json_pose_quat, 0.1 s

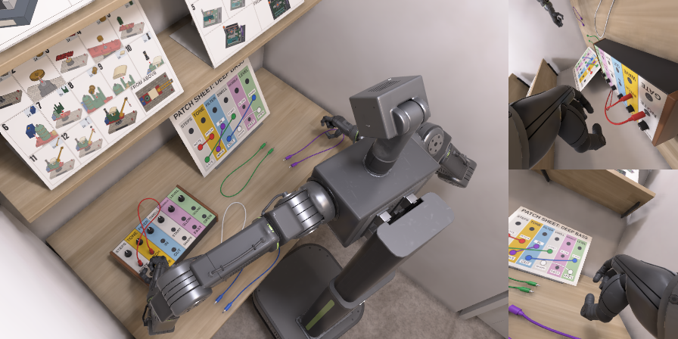R 408 -238 928, 53 43 -74, 82 -1 58, 13, tips 14 22 90, 14 57 92, 5 36 62, -9 34 55, -18 32 50. L 285 563 954, 90 29 -33, -33 94 -6, 12, tips 14 -22 91, 14 -56 92, 6 -37 62, -8 -34 55, -18 -33 50. Base. Camera -176 562 2187, 39 -32 -86, -56 -83 6
{"right": {"position": [0.408, -0.238, 0.928], "rotation": [0.062, 0.612, 0.702, 0.358], "gripper": 0.013, "thumb": [0.014, 0.022, 0.090], "index": [0.014, 0.057, 0.092], "middle": [0.005, 0.036, 0.062], "ring": [-0.009, 0.034, 0.055], "little": [-0.018, 0.032, 0.050]}, "left": {"position": [0.285, 0.563, 0.954], "rotation": [0.576, -0.154, 0.800, 0.073], "gripper": 0.012, "thumb": [0.014, -0.022, 0.091], "index": [0.014, -0.056, 0.092], "middle": [0.006, -0.037, 0.062], "ring": [-0.008, -0.034, 0.055], "little": [-0.018, -0.033, 0.050]}, "base": [0.000, 0.000, 0.000]}

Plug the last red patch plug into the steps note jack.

{"right": {"position": [0.407, -0.238, 0.927], "index": [0.015, 0.057, 0.091]}, "left": {"position": [0.286, 0.563, 0.951], "rotation": [0.577, -0.151, 0.800, 0.072], "index": [0.014, -0.057, 0.091]}}
